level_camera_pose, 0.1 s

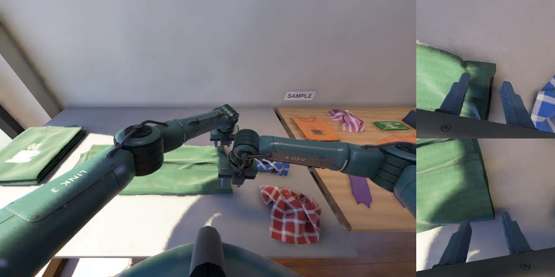R 79 479 311, -7 99 11, 100 7 0, 42. L 63 486 515, 0 94 35, 100 -1 2, 44. Base. Head 0 41. Camera 1341, 0 66 75, 100 0 0
R520620328493599511600507500042 L516622379500594535600499502044 B500500500 E500500

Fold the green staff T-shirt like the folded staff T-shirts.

R519626330491599514600509500042 L516627379500593537600499502044
